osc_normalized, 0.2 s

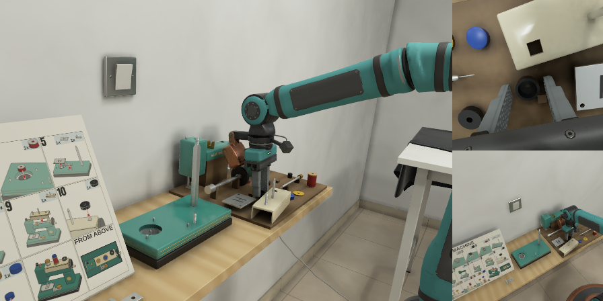R 522 16 29, -10 -2 -99, -17 99 0, 42. Base. Camera -19 846 405, 61 -75 -27, -76 -65 7

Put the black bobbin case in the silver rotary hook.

[-0.001, -0.001, -0.001, 0.000, 0.000, 0.000, 0.61, 0.000, 0.000, 0.000]
